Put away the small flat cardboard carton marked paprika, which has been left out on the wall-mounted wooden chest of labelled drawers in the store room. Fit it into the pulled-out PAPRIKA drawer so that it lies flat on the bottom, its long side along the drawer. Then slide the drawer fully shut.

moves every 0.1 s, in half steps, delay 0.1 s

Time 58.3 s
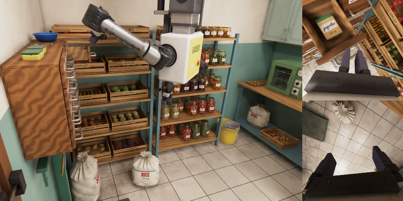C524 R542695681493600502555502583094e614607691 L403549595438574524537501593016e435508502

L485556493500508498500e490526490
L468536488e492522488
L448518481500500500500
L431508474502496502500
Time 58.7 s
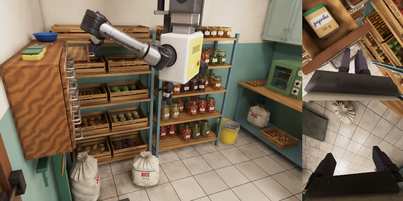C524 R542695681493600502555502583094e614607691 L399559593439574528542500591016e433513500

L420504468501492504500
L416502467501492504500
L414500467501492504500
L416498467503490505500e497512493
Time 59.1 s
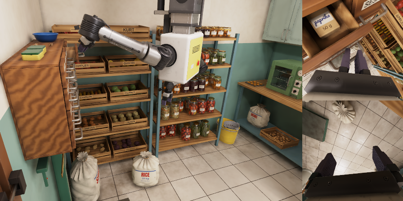C524 R542695681493600502555502583094e614607691 L383560588436572526538500592016e431518497

L430498472e499506496
L447498477500496502500
L462498483500498502500
L474498487
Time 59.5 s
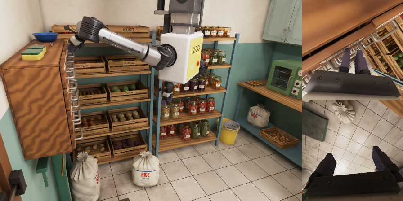C524 R542695681493600502555502583094e614606691 L369560583434571524535500594016e431520496

L483498491
L485498493
hold
hold
L512488502500498502520
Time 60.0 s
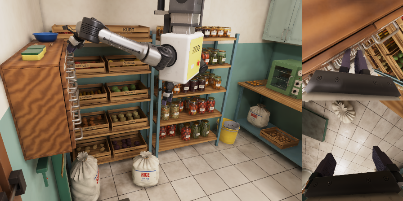C524 R542695681494600502555502583094e614607691 L369560582434571525535500594015e430521495

L539476507498498500540
L566454505498498498540
L577444499497498493540
L568446496499500494540e523466486
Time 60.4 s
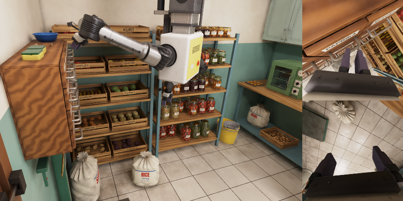C524 R542695681493600502555502583094e614607691 L378554583435572524534500594018e432518494

L550458494499500496540
L527478497498500498540
L508492499498500498540
L502500502500500498540
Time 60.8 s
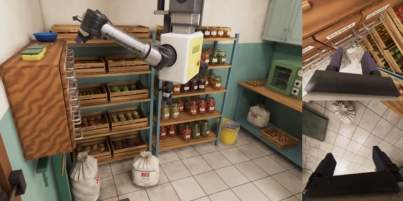C524 R542695681493600502555502583094e614607691 L387546582437574523534500594054e436513492

L500500502500500500536
hold
L500500500
hold
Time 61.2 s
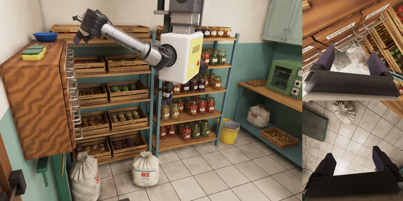C524 R542695681493600502555502583094e614607691 L387546582437574523534500594090e436513492

hold
hold
hold
hold
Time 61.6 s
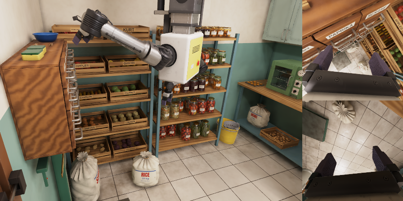C524 R542695681493600502555502583094e614607691 L387546582437574523534500594094e436513492

hold
hold
hold
hold
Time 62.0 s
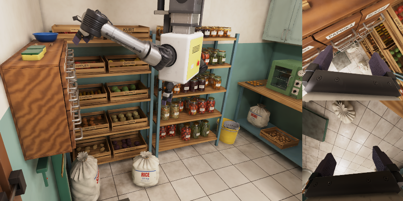C524 R542695681493600502555502583094e614607691 L387546582437574523534500594094e436513492

done
